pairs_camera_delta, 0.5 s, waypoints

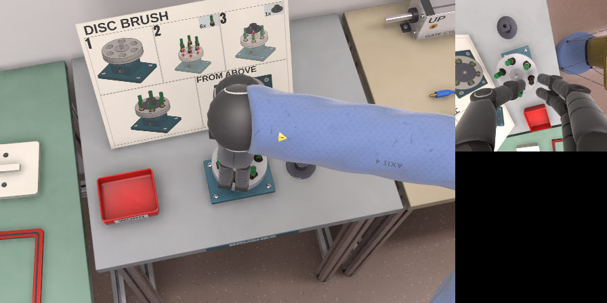R 19 27 1144, 1 40 91, -15 91 -40, 20, tips 0 -22 176, 15 21 178, -15 21 178. Base. Camera 2098, -1 -40 -92

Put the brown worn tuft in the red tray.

position x=+1 y=+16 z=+36 rotation rx=+0.0 ry=+0.0 rz=+0.0 grip=+1 thumb thumb_x=+0 thumb_y=+0 thumb_z=+0 index index_x=+0 index_y=+0 index_z=+0 middle middle_x=+0 middle_y=+0 middle_z=+0
